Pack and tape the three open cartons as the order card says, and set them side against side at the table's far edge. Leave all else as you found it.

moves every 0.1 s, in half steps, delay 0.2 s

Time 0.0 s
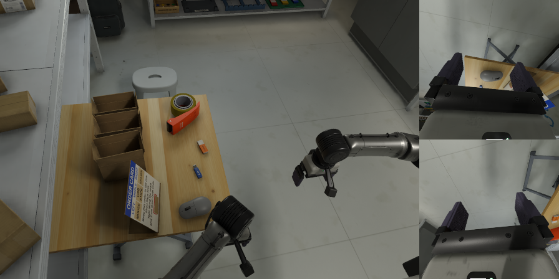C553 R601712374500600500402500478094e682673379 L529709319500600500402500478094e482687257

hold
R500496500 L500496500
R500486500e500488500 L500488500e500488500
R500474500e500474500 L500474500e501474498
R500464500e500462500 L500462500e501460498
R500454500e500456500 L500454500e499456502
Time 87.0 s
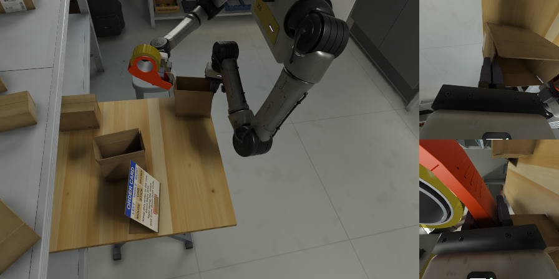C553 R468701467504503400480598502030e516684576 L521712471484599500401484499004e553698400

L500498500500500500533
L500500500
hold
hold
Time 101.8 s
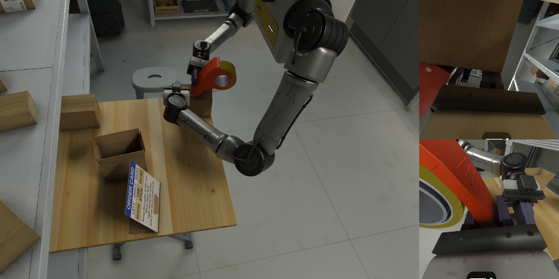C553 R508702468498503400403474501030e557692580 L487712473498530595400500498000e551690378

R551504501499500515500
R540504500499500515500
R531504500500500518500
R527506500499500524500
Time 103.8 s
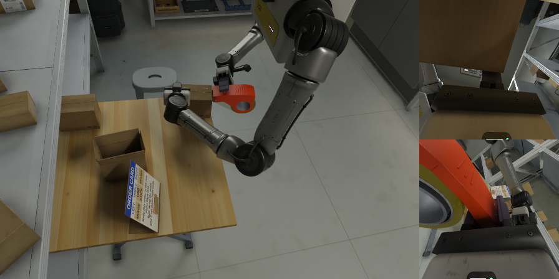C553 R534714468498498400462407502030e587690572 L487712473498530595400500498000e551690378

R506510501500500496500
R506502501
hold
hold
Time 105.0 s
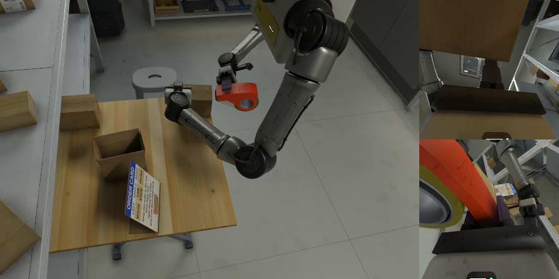C553 R539717476498499400456410502030e590687576 L489709471498534594400501498000e552689376

R476470548501500476500 L514496489436500499540
R468474540501500476500 L522498493434498498540
R467476535499500475500 L527498496433496495540
R463478528499500475500 L529498497434492493540
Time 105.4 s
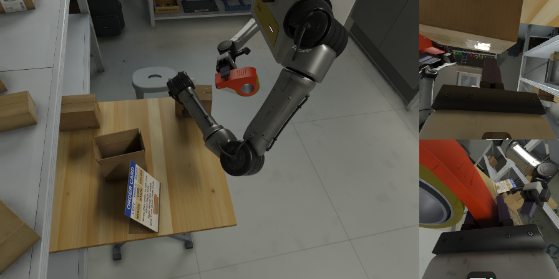C553 R537712487498500400444417501030e590680587 L492708470499569573400500498000e540679370

R460480525501500476500 L530496498437486492540
R460480522499500475500 L532496498442474491540
R462482521499500475500 L535496502451462491540
R466484519499500475500 L536498505463450493540e476504553
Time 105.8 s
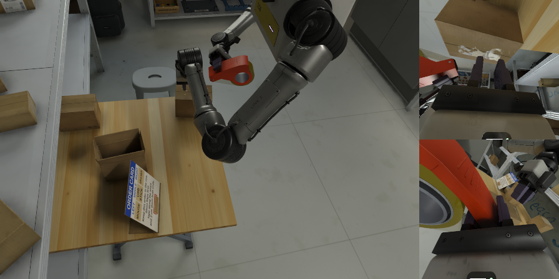C553 R528706494498500400429430501030e583677594 L499707469499596527401502489029e526675378

R467484517499500475500 L533500506474442498540e471490535
R466486514499500475500 L527502505485438503540e468478519
R466488514499500475500 L522502505493436505533e470474510
R469488513497500474500 L524504506502436510500e488488505
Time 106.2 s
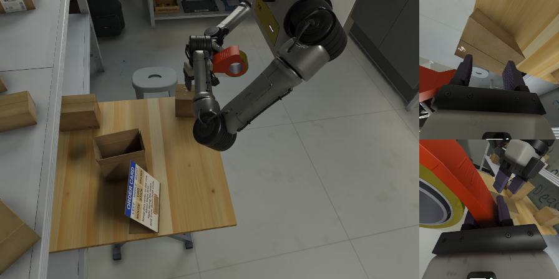C553 R520703498498500400417444501030e576675598 L506706470497600501413498452065e520675389

R471490512497500474500 L524506506505436516500e513516505
R475492510499500475500 L526510506510438521500
R476492508499500475500 L524512506514442525500
R476492508497500474500 L525514504516446531500
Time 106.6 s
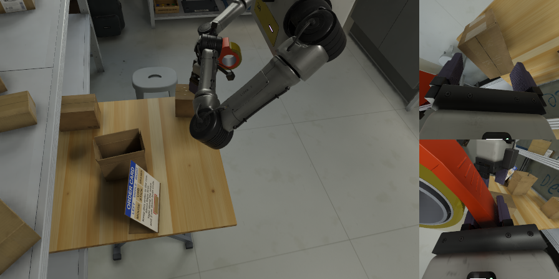C553 R513701501499499400408461502030e569674601 L511707471487599499445492417093e518673390

R476494508497500476500 L527516500518448536500
R478496507499500475500 L528518498518450540500
R481496506498500477500e472490511 L527518500517454538500
R487496504498500486500e481494506 L517510502511472523500e542528506
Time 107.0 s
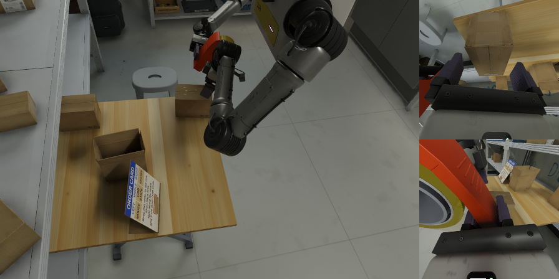C553 R508699503499498400402479502030e564673603 L516710471463593501485495401093e528683391

hold
hold
hold
L489524499
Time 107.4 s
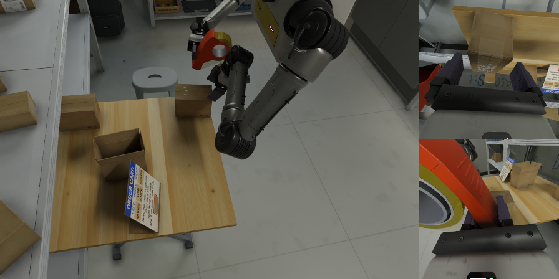C553 R506699503498498400401487502030e560672604 L519712471450587499502500400093e537689392

L482548500499500502500
L480552499
L483546498500500500500
L485534499
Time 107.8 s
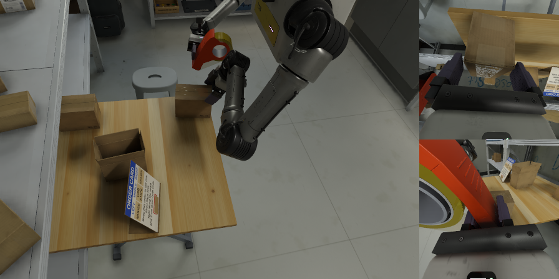C553 R506699503498498400401487502030e560672604 L517719471450586499502500400093e538689391

L491522500e496498498
L496510500
hold
hold
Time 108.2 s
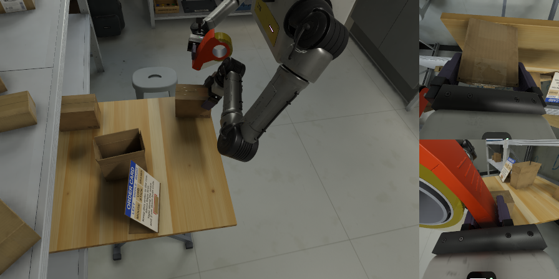C553 R506699503498498400401487502030e560672604 L514725471450586499502500400093e539689390

L502500501500500500497
hold
L499500502
hold
L500500500500500500497
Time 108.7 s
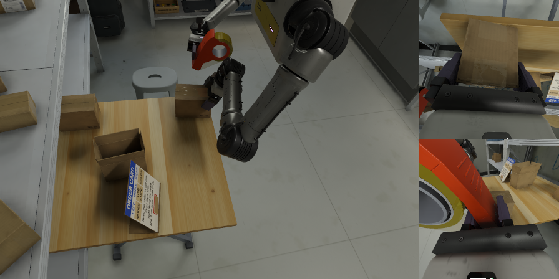C553 R506699503498498400401487502030e560672604 L514726471450586499502500400093e538689390

L500500500
L500500500500500500497
hold
hold
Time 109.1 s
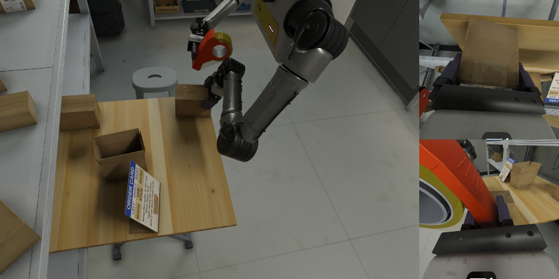C553 R506699503498498400401487502030e560672604 L514726471450586499502500400088e538689390

hold
R489500504501498485500 L489494499
R480500508502498474500 L474490494
R475500510502500470500 L451492468500496500500
R474500507502500470500 L433494441500492500500e485470450
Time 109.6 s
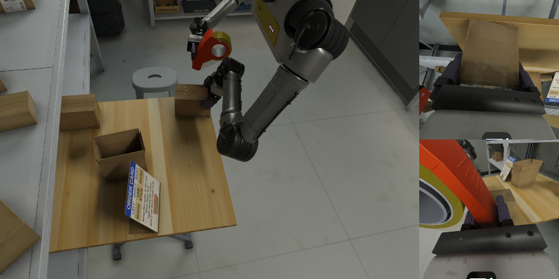C553 R505699504499498400400494501030e559671605 L513725471450587499502500400086e538689390

R478500504501500471500 L428496425500490500500e485464441
R477500506501500471500e484496501 L428498425500490500500e491464444
R476500508502500470500e490502497 L425498431500490500500e493466452
R478500509502500470500e487500498 L423498436500490500500e490468459
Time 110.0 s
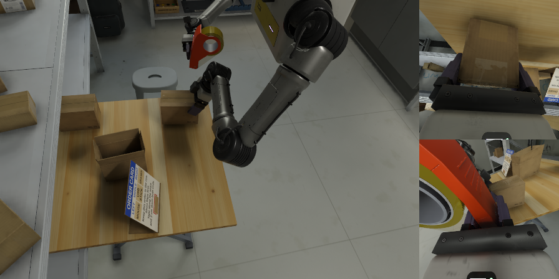C553 R500699505499500400401515501030e553669606 L499724458450587496508500400086e535683381

R478500509501500471500e487502500 L419498439500492500500e486470466
R476500508501500471500e488504496 L415498443499492502500e483470476
R476498508501500471500e485500499 L411498450499492502500e479472485
R478500509501500471500e479494501 L409498458e475474496
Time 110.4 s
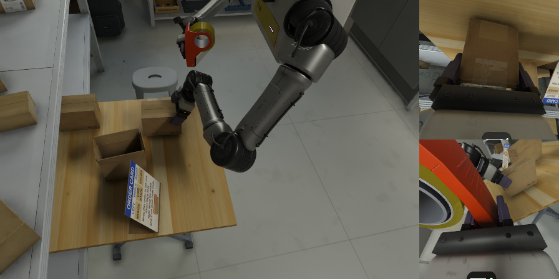C553 R495699507499501400406534501030e551670606 L484724446451587493514500401086e533676372

R477500511502500470500e482498500 L405500470500498500500e469478504
R475500510502498470500e488504496 L402500477e463480515
R476500508501498471500 L402500481e461482523
R478500509501500471500 L401500483e460480529
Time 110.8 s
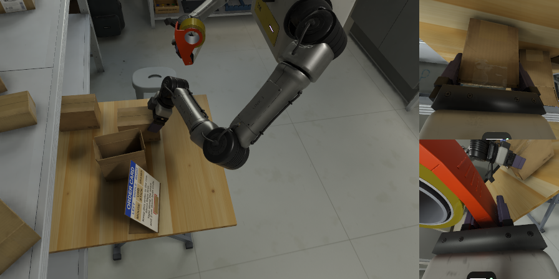C553 R490699509500503400418557502030e547669606 L461724436451587491518500402086e527671371

R478500509501500471500 L400502485e457480536
R478500509503500472500e483498498 L401502488e457480541
R476498508503500472500e490506493 L400502485e456480547
R477500506501500471500 L405502483e459480551
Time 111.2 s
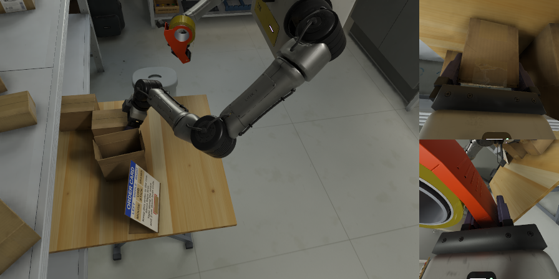C553 R485700511501503400432573502030e543669606 L440724432451587491518500402086e518666377

R477500506501500471500 L429502489e468484545
R478500509502500474500 L455502495
R487498507501500485500 L478504504
L494504508500500500507
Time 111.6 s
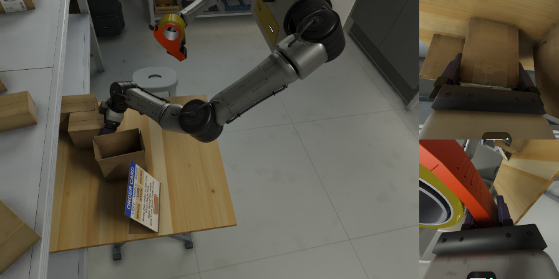C553 R479700512502505400450586503030e540669605 L422725429451587491518500402086e509662388

L502504505
R501500498500500500500 L502502501
hold
hold
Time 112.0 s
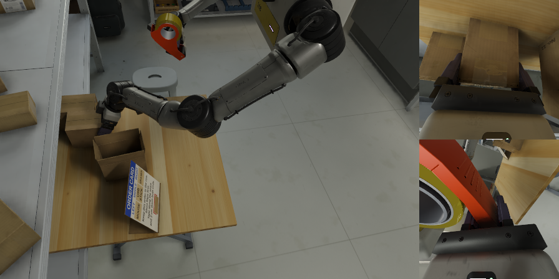C553 R479700513502505400454588503030e538668605 L420725430451587491518500402086e508662391

hold
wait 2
L518504505498500508500
L540506509496500516500
L556510508496500521500
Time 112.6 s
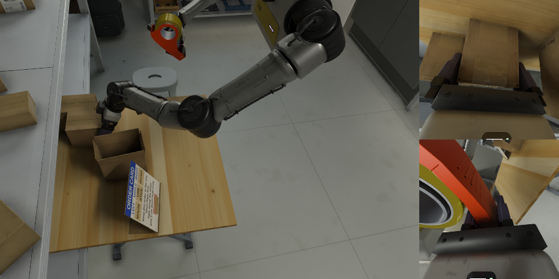C553 R479700513502505400454589503030e538668605 L420725430451587491518500402093e508662391

L554510509498500521500
L532506507
R497498501 L509500505500500504500
hold
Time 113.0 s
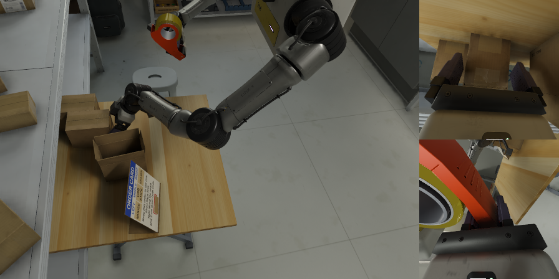C553 R479700513502505400454589503030e538668605 L429727432441580489518500402093e516668384

L496500498500500500466
hold
hold
hold
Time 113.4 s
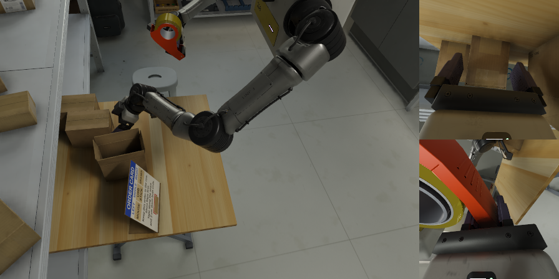C553 R478700513502505400454589503030e538668605 L431727433438578489518500402093e517669383

hold
hold
hold
hold
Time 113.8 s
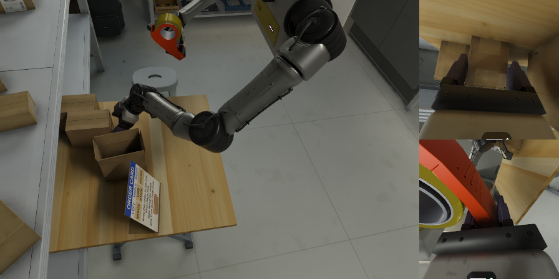C553 R478700513502505400454589503030e538668605 L431727433438578489518500402072e517669383

L497500501499500502500
L486502497497500505500
L473504495497500510500e490496511
L461502493
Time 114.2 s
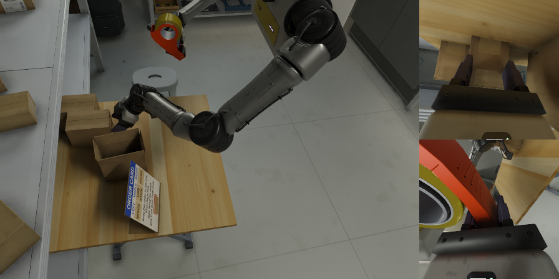C553 R479700513502505400454589503030e538668605 L431727433438577489518500402059e517669383

L454498493
L454498493
L461500493
L471500496
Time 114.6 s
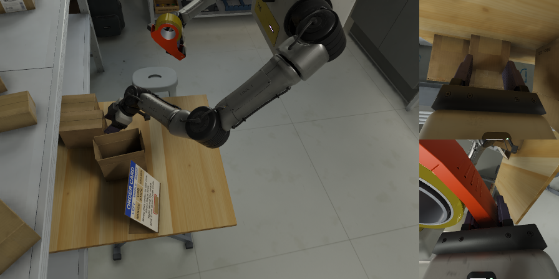C553 R479700513502505400454589503030e538668605 L424728431434574488518500402059e514667387

L483498498
L504492500501500494500
L521488502502500487500
L517492502503500490500
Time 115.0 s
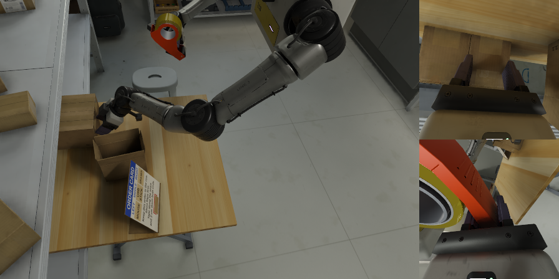C553 R479700513502505400454589503030e538668605 L417727430434574488518500402059e511666392

hold
hold
hold
L500498500
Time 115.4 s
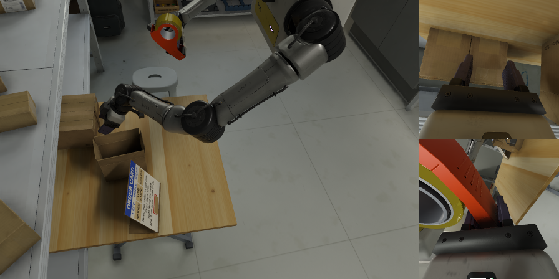C553 R479700513502505400454589503030e538668605 L420726430439579489518500402059e511665389

L503492499499500497470
L513458502503500486500e489472478
L524418506506500471500
L530398502506502462500
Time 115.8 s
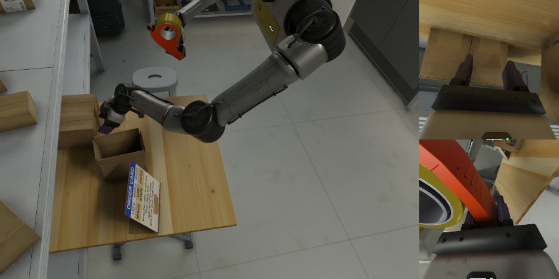C553 R479700513502505400454589503030e538668605 L420725430440579489518500402059e511665389

L536402500504506462500
L539416493501516467500
L539434489497524474500
L535454480494532481500
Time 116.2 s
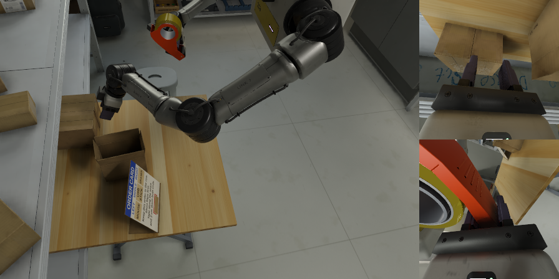C553 R478700513502505400454589503030e538668605 L426709431457590492517500401043e507654382

L530470477491536487500e505470464
L528486476490536493500e509476464
L525496477490538497500
L523502476492538498500
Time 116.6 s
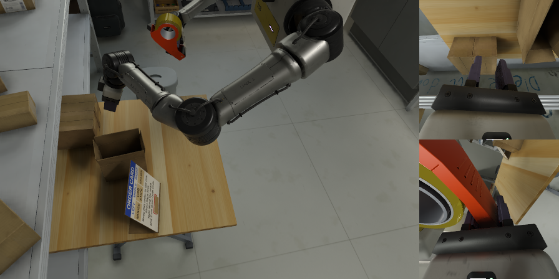C553 R478700513502505400454589503030e538668605 L434695427472596496494494400029e507647374

L523506476492536498500
L523508473492536498500
L523508473491538500500
L525510472492538498500
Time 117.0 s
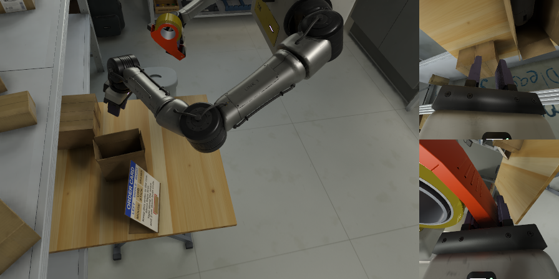C553 R479700513502505400454589503030e538668605 L440695422473596497466488407029e511645367

L527512473490536497500
L530512472491536495500
L531510471492536494500
L533510470490536493500
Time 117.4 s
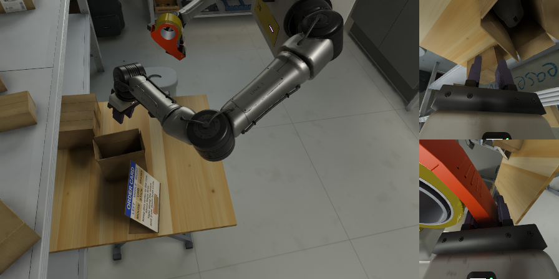C553 R479700513502505400454589503030e538668605 L444697417473596499444483419029e516644360

L536510469488536492500
L536510469489536490500
L538508470489536490500e517480475
L538508470489534490500
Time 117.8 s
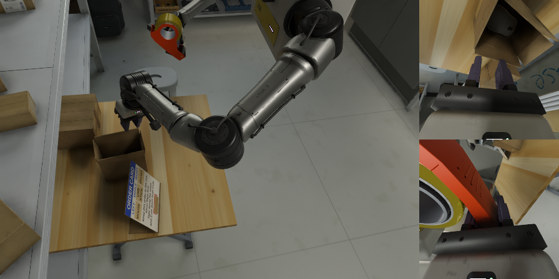C553 R478700513502505400454589503030e538668605 L453700410478598498421481441029e520642354

L535506471489532490500
L522504482494520495500
hold
hold
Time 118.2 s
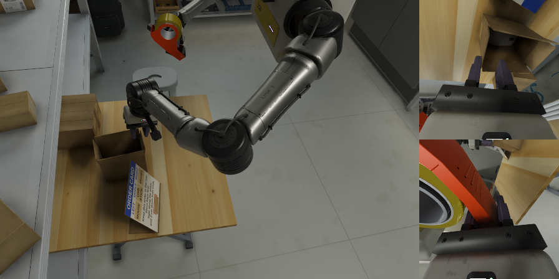C553 R479700513502505400454589503030e538668605 L461701403484599495408483465029e524638349

hold
hold
hold
L500526500502500496500
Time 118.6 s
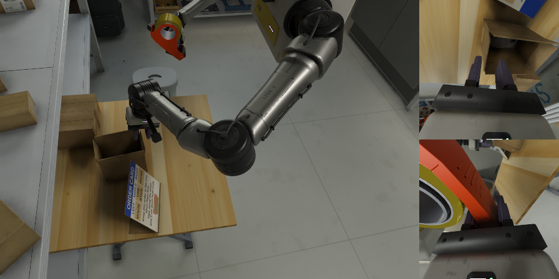C553 R478700513502505400454589503030e538668605 L462702403485599495407484468029e525638349

L499550502502500492500
L499550502
L500536500501500498500
L501518498
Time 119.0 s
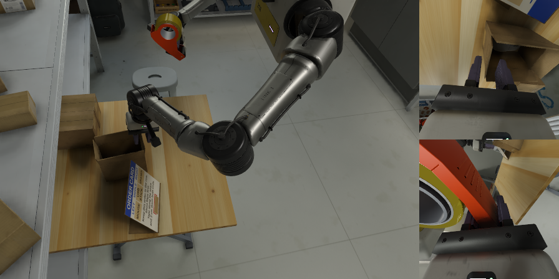C553 R479700513502505400454589503030e538668605 L462707403488599495406487468029e524640350

hold
L500500500
L499500502500500500470
hold
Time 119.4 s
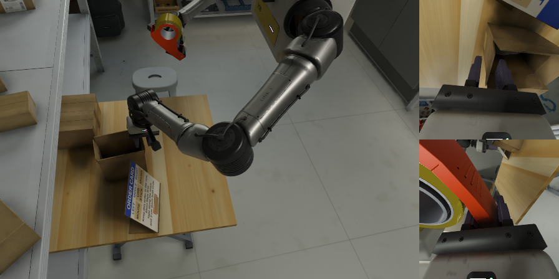C553 R479700513502505400454589503030e538668605 L462712402488599496406488468029e524643351

L500500500
hold
hold
hold
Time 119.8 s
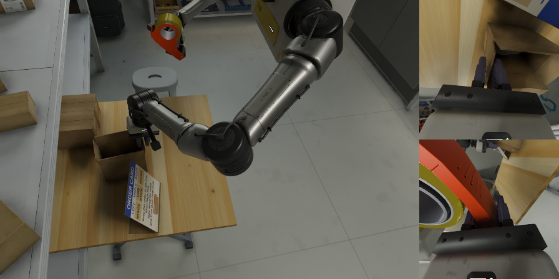C553 R479700513502505400454589503030e538668605 L462712403488599496406488468011e524643351

hold
hold
L520500510
L555500524
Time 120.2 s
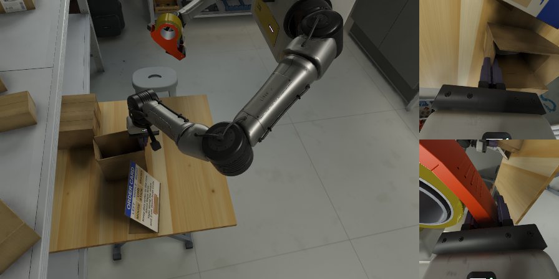C553 R478700513502505400454589503030e538668605 L462712403488599496406488468001e524643351

L582500537
L590500544
L586500548500502500500e514508494
L579500552500506500500
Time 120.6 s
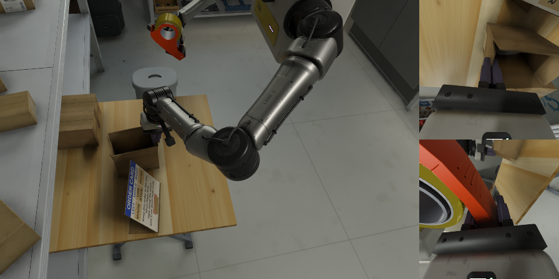C553 R478700513502505400454589503030e538668605 L472712407488599496406487468001e528644349

L574500558500508500500
L573500564501508498500
L570500569501510498500
L564500573500512500500
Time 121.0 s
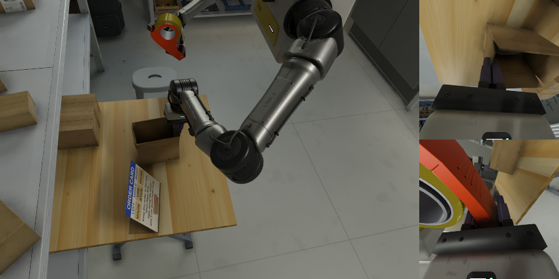C553 R478700513502505400454589503030e538668605 L492712420488599496405487472001e530647349

L558500576500512500500
L553500581500514500500
R488494489499500497500 L549500585501514498500e460534565
R467484468499500493500 L543500587501514498500
